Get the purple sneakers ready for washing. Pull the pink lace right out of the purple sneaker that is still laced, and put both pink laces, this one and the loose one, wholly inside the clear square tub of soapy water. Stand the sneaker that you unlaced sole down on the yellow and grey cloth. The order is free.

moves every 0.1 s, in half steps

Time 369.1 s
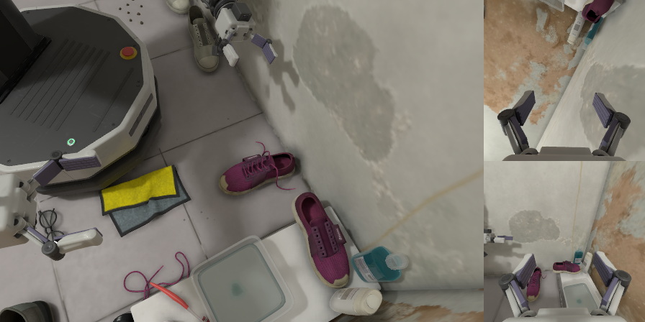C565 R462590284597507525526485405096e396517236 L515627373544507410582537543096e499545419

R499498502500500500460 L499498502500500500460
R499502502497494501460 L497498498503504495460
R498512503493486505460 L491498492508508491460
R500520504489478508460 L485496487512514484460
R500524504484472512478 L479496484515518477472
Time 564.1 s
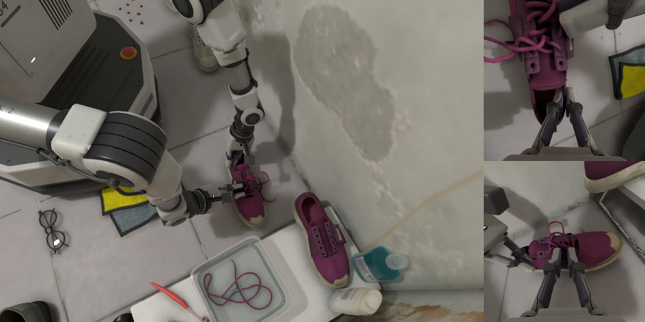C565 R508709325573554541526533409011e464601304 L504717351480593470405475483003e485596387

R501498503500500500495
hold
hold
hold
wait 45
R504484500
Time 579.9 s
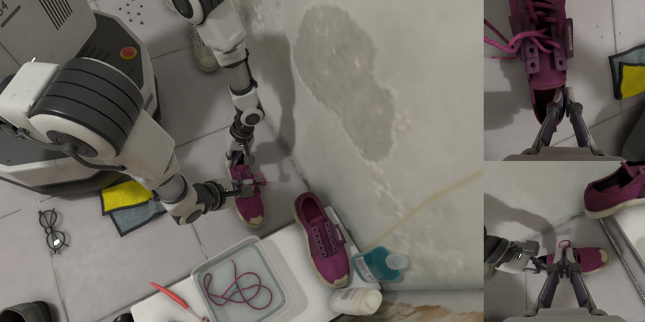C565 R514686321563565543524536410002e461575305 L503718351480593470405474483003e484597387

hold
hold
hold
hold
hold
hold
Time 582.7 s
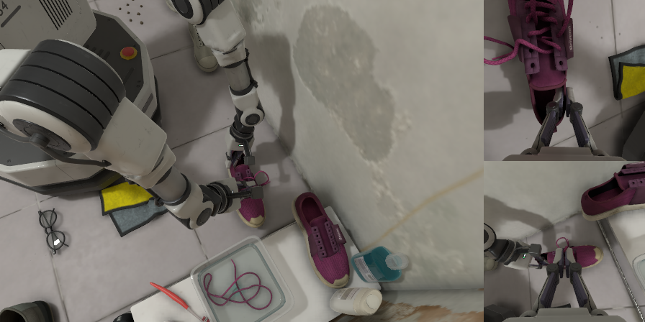C565 R513680317557570543524536410002e457567302 L503718351480593470405474483003e484596387

R439530493501500498500
R445538496
R448544498
R452546500
R452546500
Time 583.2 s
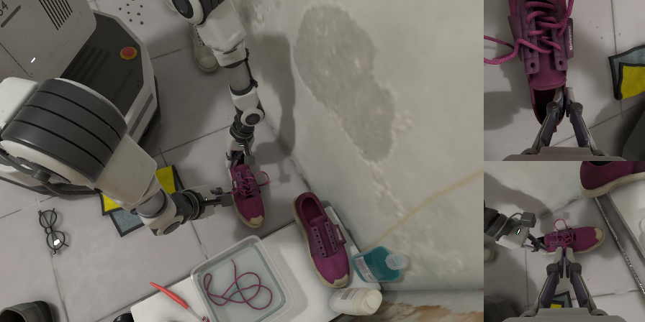C565 R499690316557569543524536410002e457574295 L504718351480593470405474483003e484596387

R452546500
R452546500
R459540500
R466532499
R481518501
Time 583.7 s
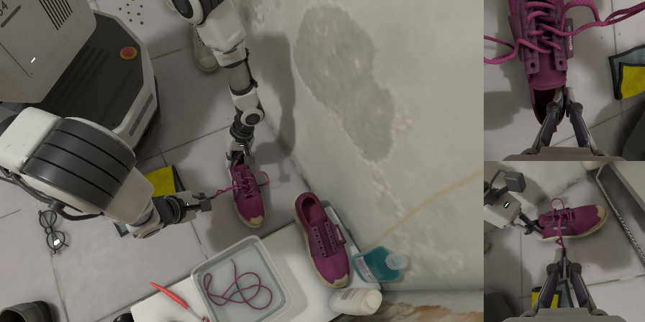C565 R488701316557569543524536410002e458584290 L503718351480593470405475483003e484596387

R493506501
R499500502
hold
hold
hold
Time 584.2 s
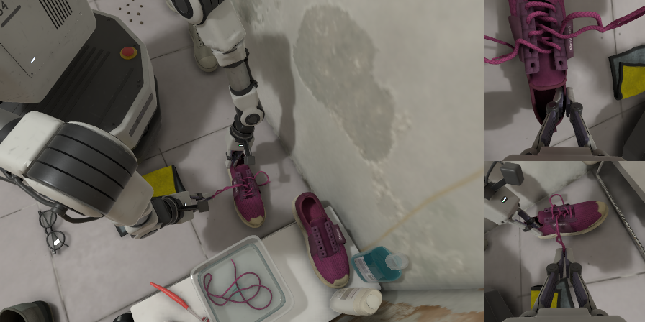C565 R487702316557570543524536410002e458585290 L503718351480593470405475483003e484597387

R500498500500500500522
hold
hold
hold
hold
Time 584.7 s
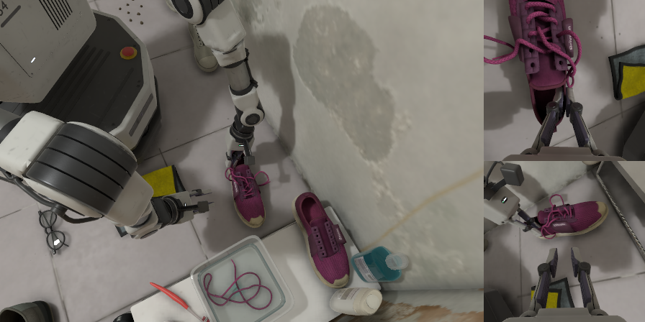C565 R487702316557570543524536410024e458585290 L503718351480593470405475483003e484597387

hold
R518494508500502496500
R536486513501504489500
R547482518503506486500
R547482518505506487500
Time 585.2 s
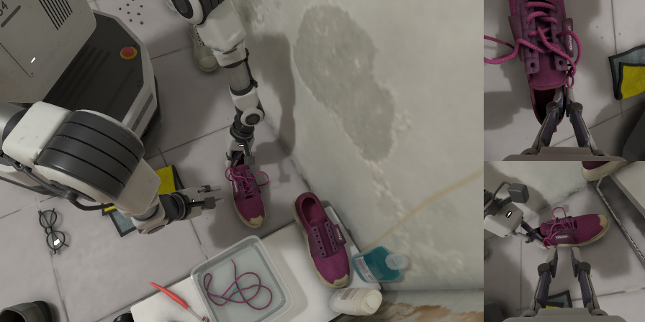C565 R494699319563565543524536410024e460585294 L503718351480593470405475483003e484597387

R544484516504504489500
R534486512501504489500
R519492506
hold
hold
hold
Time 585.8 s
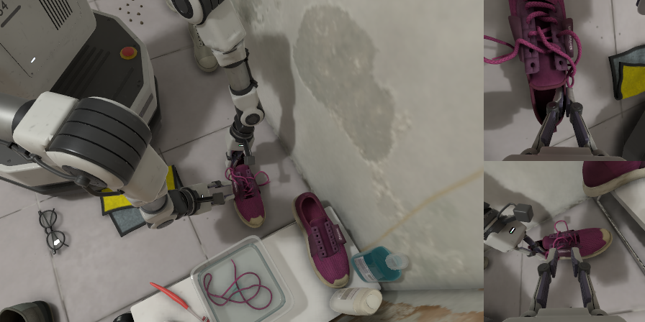C565 R501697321568560542524536410024e461585299 L503718351480593470405475483003e484596387

R512508511500500500496
R527518522
R534524526
R532522525
R523522520
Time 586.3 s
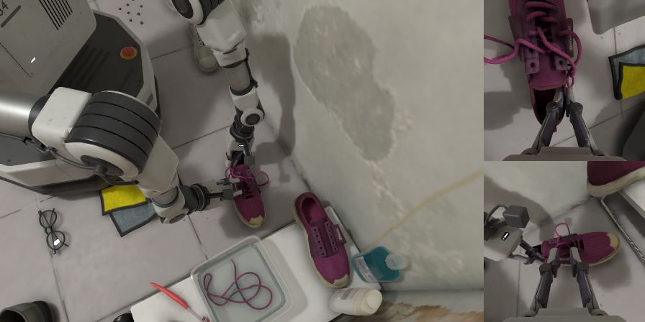C565 R506701325568560542524536410020e464590305 L503718351480593470405475483003e484596387

R516522516
R513522514
R510520510
R506512506
hold
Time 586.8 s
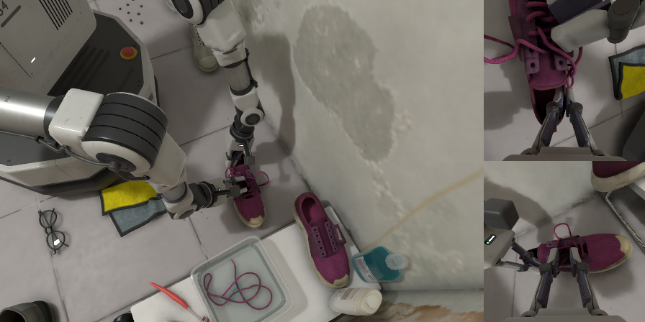C565 R510707329568560542524536410020e465596309 L503718351480593470405475483003e484596387

hold
hold
R500498500500500500480
hold
hold
hold
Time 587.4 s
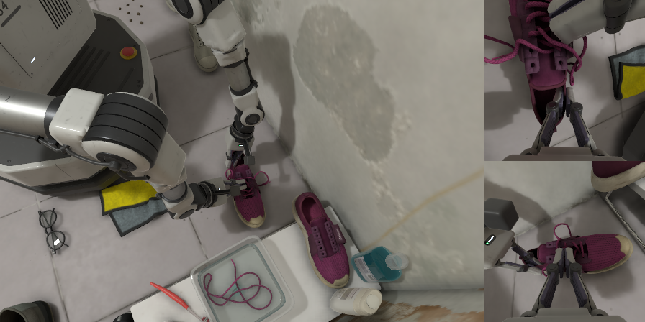C565 R510707329568560542524536410002e465596309 L503718351480593470405475483003e484596387

hold
hold
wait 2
R497484494
R496468486
R498458483
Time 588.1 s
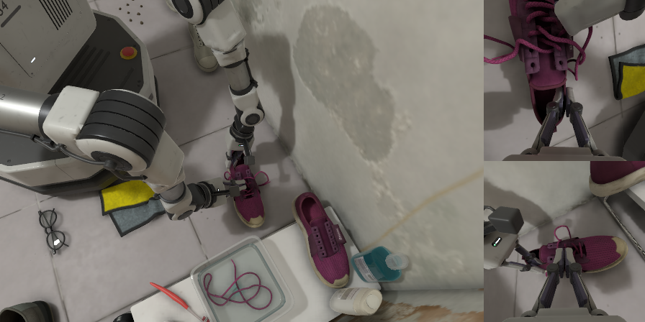C565 R510703327568560542524536410002e464593308 L503718351480593470405474483003e484596387

R497462485
R498478492
R499492497
hold
hold
hold
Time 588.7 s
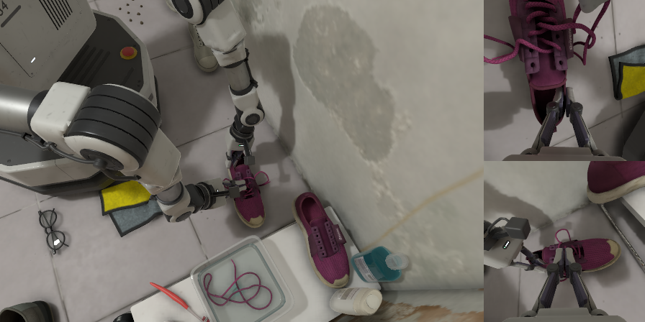C565 R509699326568560542524536410002e463588306 L503718351480593470405474483003e484596387

R483500493496492503500
R468500484493484508500
R455500477491478511500
R448502475488474514500
R441508474489476512500
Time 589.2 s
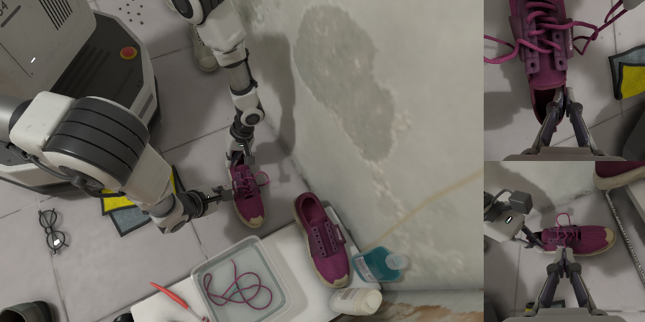C565 R500699321555568548536531412002e461584299 L503718351480593470405475483003e484597387

R440514476491480511500
R440524480
R437534481
R435540484
R439540486
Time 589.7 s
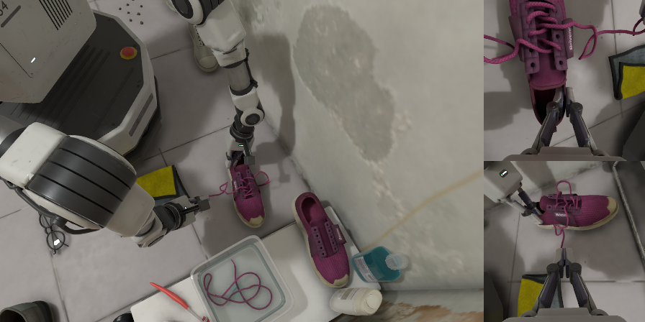C565 R483707315550571549541531414002e457589287 L503718351480593470405475483003e484597387

R448534487
R460526489
R475514495
R491504500
hold
